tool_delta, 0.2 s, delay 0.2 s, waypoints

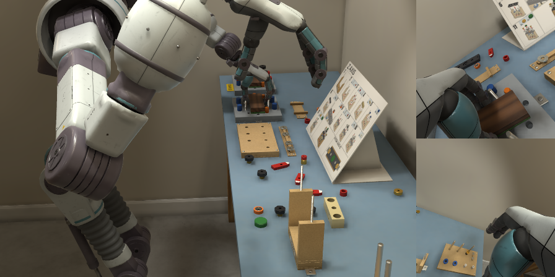R 119 344 1015, 1 100 1, 97 -1 -24, 119, tips 21 -14 152, 30 130 154, 6 130 155. L 171 843 2162, -1 100 0, -100 -1 -1, 50, tips 21 -19 153, 34 -89 155, 9 -89 154. Base. Camera 1696, -1 42 91, 100 3 0

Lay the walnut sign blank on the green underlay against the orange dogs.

R500500500501499500500t500500500i500500500m500500500 L500500500500500499486t502475496i499513497m499513496 B500500500
